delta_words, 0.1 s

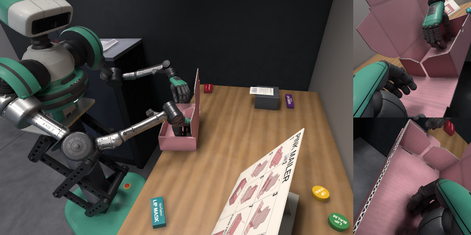R -42 630 756, -2 100 -5, 30 5 95, 31, tips 15 23 124, 21 70 125, 4 69 125, -12 71 122, -27 72 109. L -45 601 1032, 3 90 -43, -53 38 75, 41, tips 15 -19 124, 21 -75 125, 4 -75 125, -13 -76 122, -27 -78 109. Base. Camera 649, -5 57 82, 100 9 0

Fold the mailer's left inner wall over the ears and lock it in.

R left 1 down 20 near 4 tipnear 2 tipleft 1 open 8t500501500i499517502m500501500r500499500l500500500 L left 8 down 4 away 28 tipnear 6 cw 3 tipright 12 open 1t500500500i500500500m500500500r500500500l500501499 B500500500
